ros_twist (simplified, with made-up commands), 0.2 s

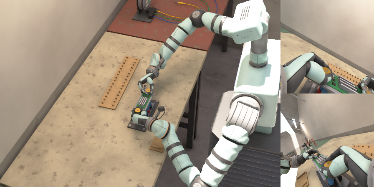R 499 16 95, -50 83 -27, 86 52 1, 0, tips 14 27 103, 15 39 101, 5 40 52. L 520 120 94, 43 -86 -26, -89 -45 0, 0, tips 15 -27 103, 15 -38 101, 5 -39 51. Base. Camera 72 1237 1422, 25 -65 -71, -95 -31 -5

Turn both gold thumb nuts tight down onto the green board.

right_twist: {linear: {x: 0.012, y: 0.004, z: -0.001}, angular: {x: -0.03, y: -0.01, z: -0.50}}
right_gripper: {position: 0.000}
right_thumb: {thumb_x: 0.000, thumb_y: 0.000, thumb_z: 0.000}
right_index: {index_x: 0.000, index_y: 0.000, index_z: 0.000}
right_middle: {middle_x: 0.000, middle_y: 0.000, middle_z: 0.000}
left_twist: {linear: {x: -0.017, y: -0.006, z: 0.004}, angular: {x: 0.00, y: 0.00, z: -0.63}}
left_gripper: {position: 0.000}
left_thumb: {thumb_x: 0.000, thumb_y: 0.000, thumb_z: 0.000}
left_index: {index_x: -0.004, index_y: -0.005, index_z: 0.008}
left_middle: {middle_x: 0.000, middle_y: 0.000, middle_z: 0.000}
cmd_vel: {linear: {x: 0.000, y: 0.000}, angular: {z: 0.00}}
